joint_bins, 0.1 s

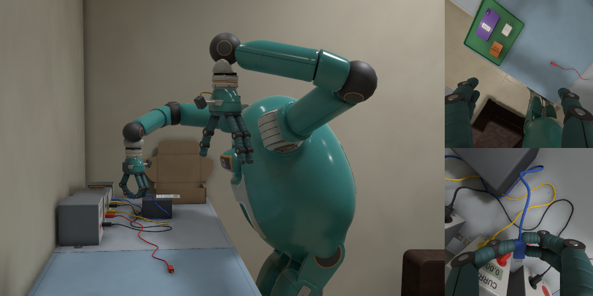R joints 98 67 -80 109 90 -79 -71, 475 -193 857, 0 0 -100, -71 71 0, 8, tips 0 -13 128, 12 11 129, -12 14 130. L joints 97 136 -60 120 -59 100 -46, 265 471 1092, 0 0 -100, 50 -87 1, 126, tips 0 75 145, 12 -74 147, -12 -74 147. Torso joints 427. Base. Camera 454 1600 1224, -16 -98 -10, -99 16 1

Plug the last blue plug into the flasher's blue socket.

124 140 130 127 130 130 130 0 128 128 128 128 128 128 128 128 128 128 128 128 128 128 128 128 255 128 128 128 128 128 128 128 128 128 128 128 128 128
